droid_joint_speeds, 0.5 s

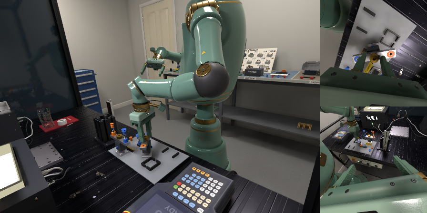R joints 9 55 -25 138 -118 60 -52, 321 -109 295, 23 82 -53, 97 -19 13, 110. L joints -4 57 -23 121 79 -103 47, 281 341 100, -1 0 -100, 38 92 0, 41. Torso joints 455. Base. Camera 109 954 450, 15 -93 -33, -99 -13 -8

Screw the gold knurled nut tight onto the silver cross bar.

[0.00, 0.00, 0.00, 0.00, 0.00, 0.00, 0.00, 0.00, 0.01, 0.00, 0.00, -0.01, 0.01, -0.01, 0.00, 0.99, 0.000, 0.000, 0.000, 0.000]
